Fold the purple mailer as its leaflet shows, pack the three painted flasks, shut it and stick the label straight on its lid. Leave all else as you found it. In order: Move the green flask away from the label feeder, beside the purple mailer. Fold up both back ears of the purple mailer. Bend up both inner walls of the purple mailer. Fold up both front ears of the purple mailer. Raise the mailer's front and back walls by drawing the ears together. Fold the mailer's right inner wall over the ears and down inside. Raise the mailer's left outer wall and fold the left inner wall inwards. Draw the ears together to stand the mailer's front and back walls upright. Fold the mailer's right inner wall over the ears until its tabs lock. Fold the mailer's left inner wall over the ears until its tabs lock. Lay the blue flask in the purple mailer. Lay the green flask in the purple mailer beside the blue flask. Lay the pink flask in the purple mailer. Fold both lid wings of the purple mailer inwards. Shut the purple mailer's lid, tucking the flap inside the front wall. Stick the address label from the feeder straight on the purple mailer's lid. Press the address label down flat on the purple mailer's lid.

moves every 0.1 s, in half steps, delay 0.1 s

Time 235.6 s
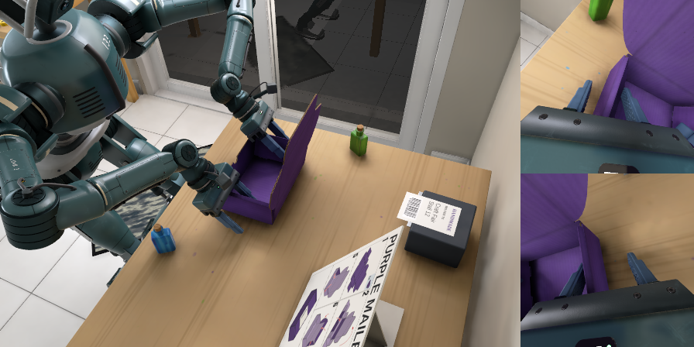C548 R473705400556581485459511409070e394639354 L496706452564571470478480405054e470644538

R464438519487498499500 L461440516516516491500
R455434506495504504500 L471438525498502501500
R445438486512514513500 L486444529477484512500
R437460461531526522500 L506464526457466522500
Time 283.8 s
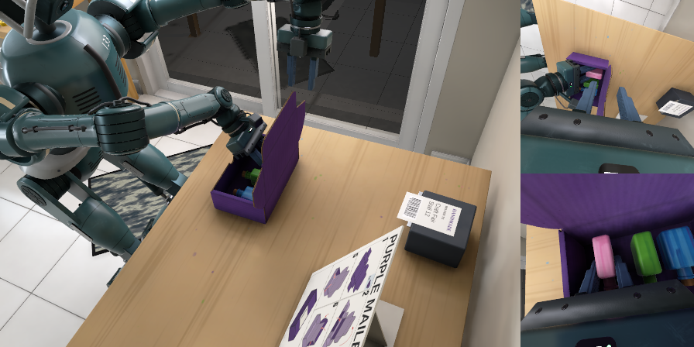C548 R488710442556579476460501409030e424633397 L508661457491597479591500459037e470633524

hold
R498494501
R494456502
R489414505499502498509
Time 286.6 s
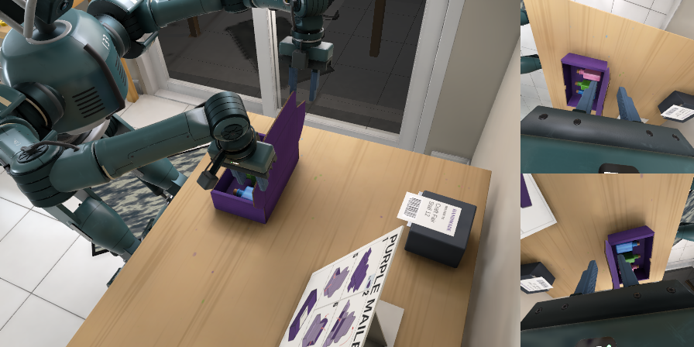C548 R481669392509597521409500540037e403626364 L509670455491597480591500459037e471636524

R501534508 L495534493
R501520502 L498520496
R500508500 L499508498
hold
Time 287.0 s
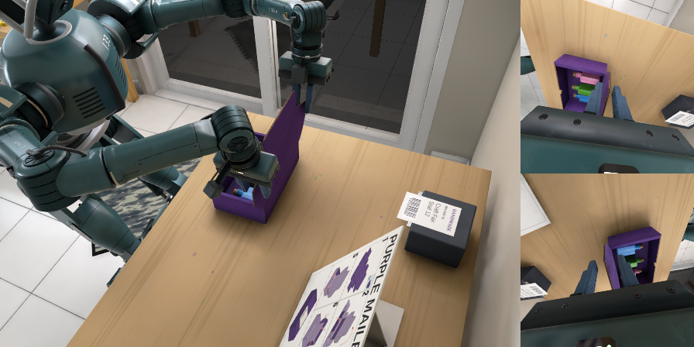C548 R481676394509597521409500541036e403628364 L508677454491597480591500459014e471640524

R500500500
hold
hold
hold
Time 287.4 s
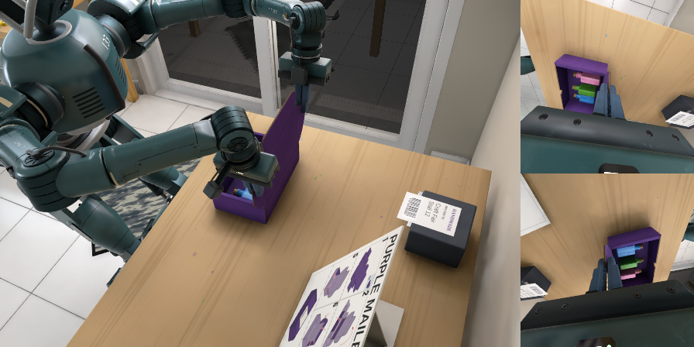C548 R481676394509597521409500541003e403628364 L508677454491597480591500459002e471640524

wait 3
R500498500
hold
hold
R493500505499516498500 L491500506500484500500
R484500509499536498500 L481500508500464500500
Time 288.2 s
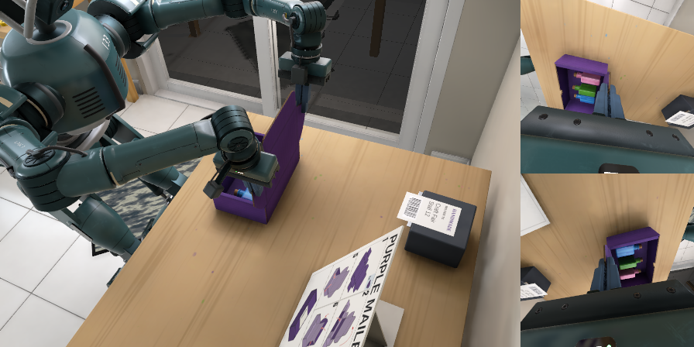C548 R481676394509597521409499542002e403628364 L508677454491597479592500461002e471640525

R478498515499562498500 L474500506500436500500e497490540
R478498520499588498500 L471498503500412500500
R483498526499600498500 L469498498500400500500
R486498529500606500500 L470500491501394502500
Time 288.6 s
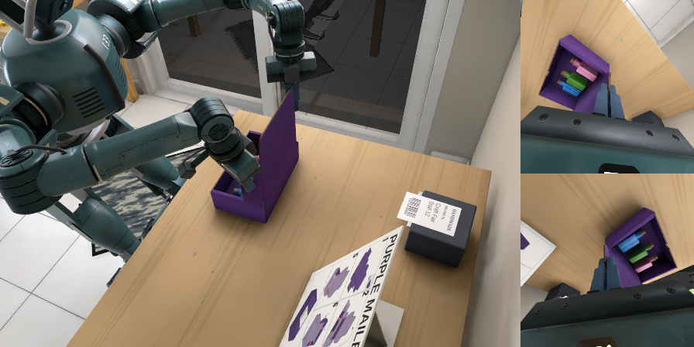C548 R476676397519597513443500582002e397624360 L502677455504597477599499513002e471639533

R494498533500606500500e508454531 L472500483501394502500
R500498532499604498500 L474500478500396500500
R504498531499596498500 L478498477500404500500
R506500526498580496500 L482500477497420499500
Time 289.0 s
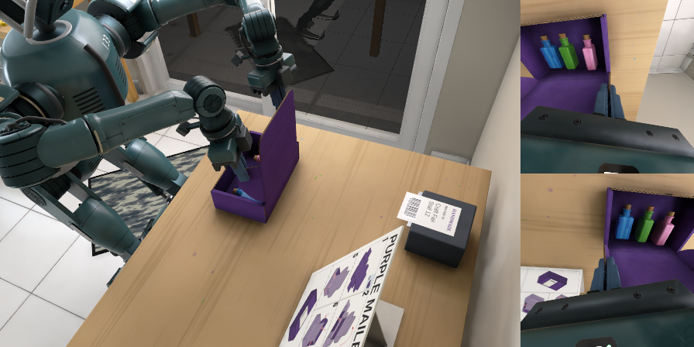C548 R475676404522597496519500598002e398616366 L496677452519597486560500580002e470635532

R495506519492548481500 L481508490489452485500
R479514517485516463500 L474514504484484466500
R466522518477502449500 L467522514478498451500
R463532520473500444500 L463532515474500441500
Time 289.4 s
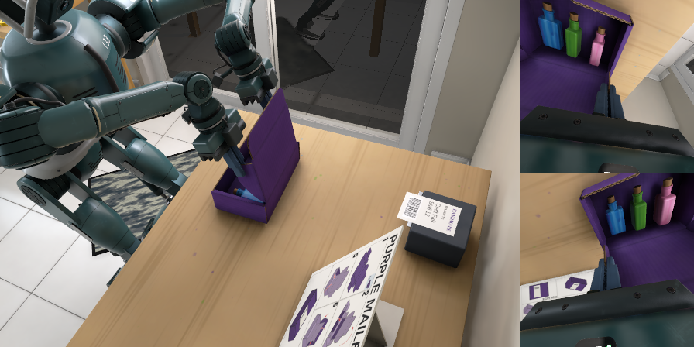C548 R472678408538591481547498588002e398610370 L491679451540591485534501594002e470633532

R466540518472500442500 L465540514474500441500
R471542514473500444500e539504538 L470540512474500441500e503536512
R479540511475500450500e560524547 L477538507476502447500e506544493
R485534511480500456500e566540546 L482534503477502455500e507548484
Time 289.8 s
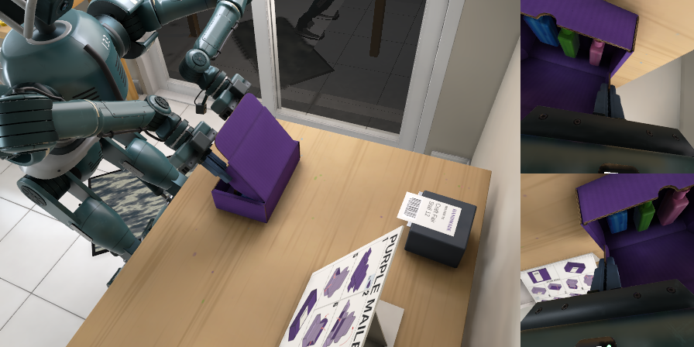C548 R465687411572560466545496589002e399607374 L484688454574561470535504594002e470639539

R493522509488500475500 L489520500487500473500
hold
L498500496499502498500
R503500503500500500500
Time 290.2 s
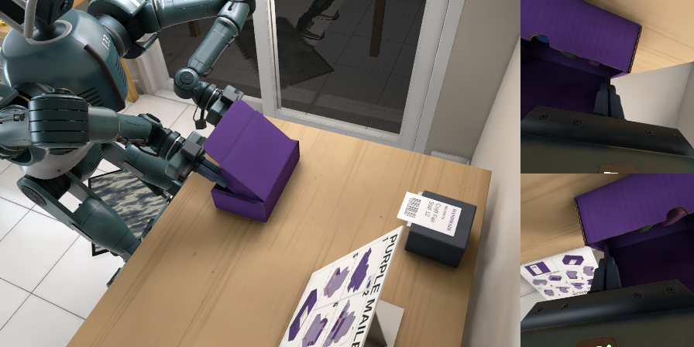C548 R463690412581545462545495589002e409612380 L483691455582546466535506593002e471646537

hold
hold
R502500504498498501512
R499498507
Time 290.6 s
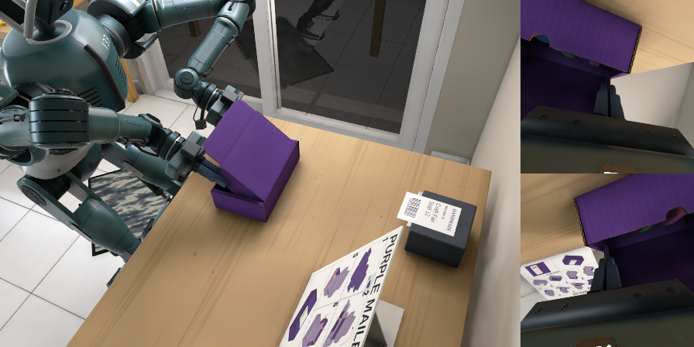C548 R463690412581545462545494589002e409612380 L483691455582546466536506593002e471646537

R486490512496496502500
R470482510499496503504
R457476500522492506500
R452474489548486513500e385480393 L502500499
